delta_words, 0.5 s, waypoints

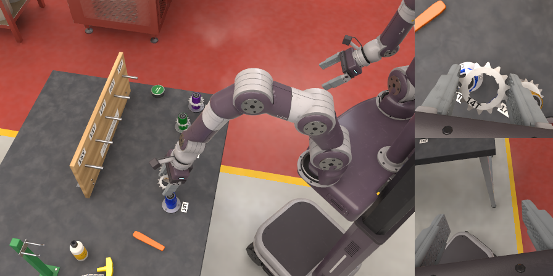R 448 1037 1000, -71 70 4, 7 2 100, 94. L -104 1136 610, -39 92 -10, -24 0 97, 59. Base. Camera 1252, 2 82 57, 100 -3 0

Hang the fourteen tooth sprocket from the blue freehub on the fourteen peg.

R away 1 tipaway 0 L left 72 up 16 away 186 tipnear 1 cw 13 tipleft 30 close 10 B500500500
